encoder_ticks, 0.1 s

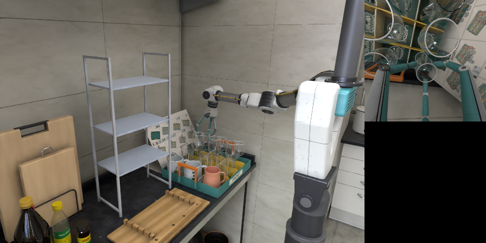R joints 63 37 -50 48 59 -81 15, 732 -484 143, 17 2 -98, 96 -21 16, 53, tips 0 -31 200, 28 17 199, -30 18 199. Torso joints 448. Base. Camera -143 823 746, 60 -74 -31, -77 -63 1
2761,2464,1481,2593,2723,1128,2218,53,0,-31,200,28,17,199,-30,18,199,448,0,0,2048

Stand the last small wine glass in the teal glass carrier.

2762,2462,1480,2586,2723,1131,2215,54,0,-33,199,29,17,199,-31,18,199,448,0,0,2048
